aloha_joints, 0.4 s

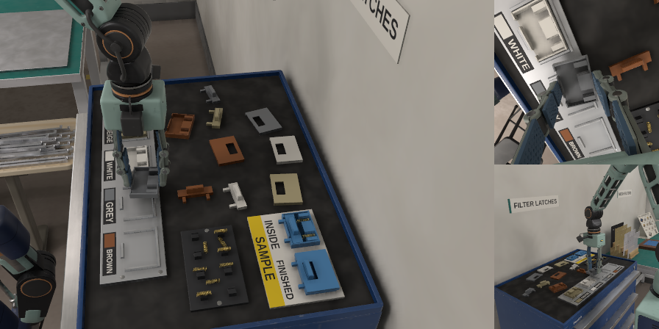R joints 16 19 -1 120 1 41 -99, 418 -115 54, 0 1 -100, 99 -14 0, 49. Torso joints 434. Camera 454 -837 716, 15 73 -67, 98 -18 2
[0.279, 0.337, -0.014, 2.092, 0.015, 0.717, -1.733, 0.36, 0.434]

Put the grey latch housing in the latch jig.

[0.357, 0.319, -0.001, 2.131, -0.003, 0.694, -1.926, 0.34, 0.434]
